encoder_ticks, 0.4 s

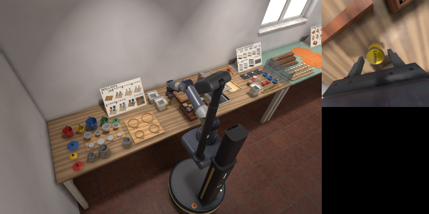R joints 2 81 38 0 61 -77, 698 -26 63, 0 -1 -100, -97 26 0, 72. Torso joints 589. Base. Camera -594 764 1510, 62 -33 -72, -46 -89 1
2073,2966,2476,2043,2747,1170,72,589,0,0,2048

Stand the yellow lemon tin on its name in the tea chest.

2073,2974,2472,2043,2742,1170,72,589,0,0,2048
